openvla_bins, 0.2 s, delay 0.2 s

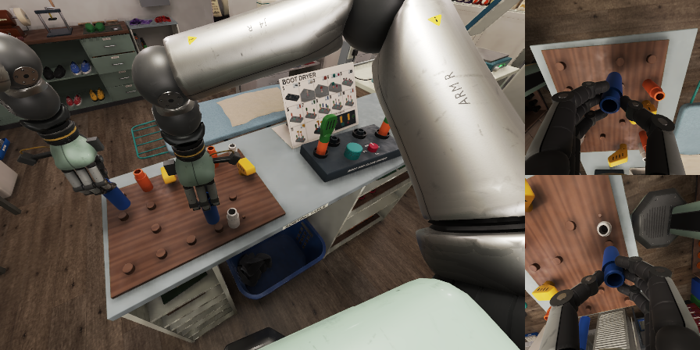R -142 54 520, 0 68 73, 28 71 -65, 25, tips 0 -20 144, 23 13 145, 0 23 148, -23 13 145. L -422 20 548, 0 68 73, -34 -69 64, 23, tips 0 18 144, 23 -13 144, 0 -23 147, -23 -13 144. Base. Camera 1477, 0 -68 -73

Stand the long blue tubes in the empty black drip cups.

159 110 129 128 130 130 21 128 126 129 128 129 129 128 129 128 128 129 129 157 123 114 128 123 124 18 128 129 129 128 128 129 128 126 129 128 128 129 128 128 128
